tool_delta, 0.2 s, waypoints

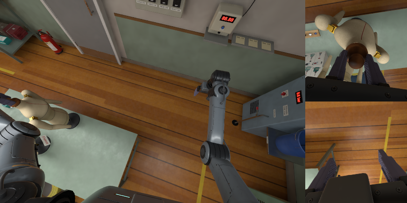R 337 711 323, 0 100 0, 98 0 -19, 94. L -792 598 238, 0 100 0, 80 0 -61, 38. Base. Camera 1135, 0 93 36, 100 0 0

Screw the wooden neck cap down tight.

R500500500 L500500500500500446500 B500500500
